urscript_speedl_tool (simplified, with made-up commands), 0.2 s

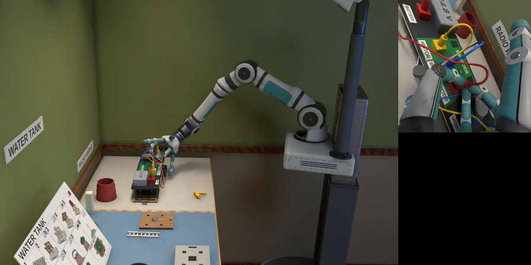R -204 795 1888, -72 54 -44, -45 11 88, 9, tips 0 -12 131, 109 -35 132, 8 10 131, -4 12 132, -110 -36 131. Base. Camera 902, 1 33 94, 100 -3 0

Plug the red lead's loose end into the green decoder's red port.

speedl(in_tool([-0.010, -0.001, 0.010, 0.00, 0.00, 0.00]), a=5)
rq_move(255)
set_thumb([0.000, 0.000, 0.000])
set_index([-0.018, 0.006, 0.016])
set_middle([0.000, 0.000, 0.000])
set_ring([0.000, 0.000, 0.000])
set_little([0.012, 0.005, 0.013])
set_base([0.000, 0.000, 0.00])
